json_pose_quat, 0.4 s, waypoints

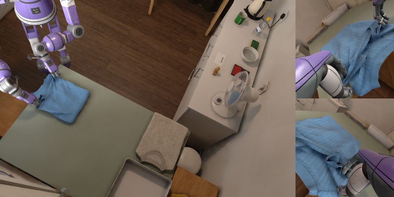R 570 -191 835, 1 1 -100, 66 75 1, 30, tips 15 24 124, 21 69 125, 4 69 125, -12 70 122. L 401 -22 834, 1 1 -100, -92 -40 -1, 30, tips 15 -24 124, 21 -69 125, 4 -69 125, -13 -70 121. Base. Camera 1332 50 2426, -31 29 -91, 37 91 16
{"right": {"position": [0.570, -0.191, 0.835], "rotation": [0.003, 0.355, 0.935, 0.005], "gripper": 0.030, "thumb": [0.015, 0.024, 0.124], "index": [0.021, 0.069, 0.125], "middle": [0.004, 0.069, 0.125], "ring": [-0.012, 0.070, 0.122]}, "left": {"position": [0.401, -0.022, 0.834], "rotation": [0.005, -0.836, 0.549, 0.000], "gripper": 0.030, "thumb": [0.015, -0.024, 0.124], "index": [0.021, -0.069, 0.125], "middle": [0.004, -0.069, 0.125], "ring": [-0.013, -0.070, 0.121]}, "base": [0.000, 0.000, 0.000]}

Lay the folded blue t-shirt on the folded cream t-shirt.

{"right": {"position": [0.551, -0.208, 0.838], "rotation": [-0.017, 0.362, 0.931, -0.049], "middle": [0.004, 0.070, 0.125]}, "left": {"position": [0.384, -0.041, 0.837], "rotation": [-0.046, -0.853, 0.520, 0.028], "gripper": 0.031, "middle": [0.004, -0.070, 0.125]}}
